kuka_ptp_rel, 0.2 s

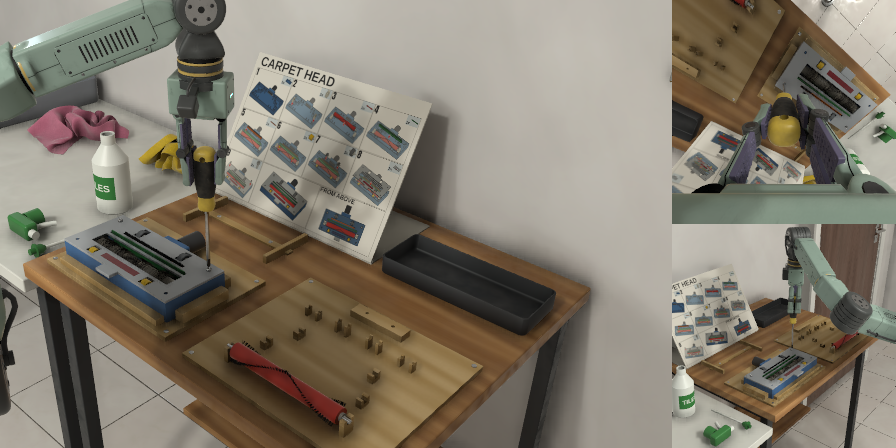R joints -67 111 68 91 67 110 112, 686 137 219, 0 0 -100, -57 82 0, 31. Torso joints 602. Base. Camera 20 -667 706, 68 55 -48, 65 -76 4

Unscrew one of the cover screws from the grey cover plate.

PTP_REL {A1 -0.16, A2 -0.39, A3 0.27, A4 0.34, A5 0.34, A6 -0.31, A7 0.07}
GRIP(21.6)
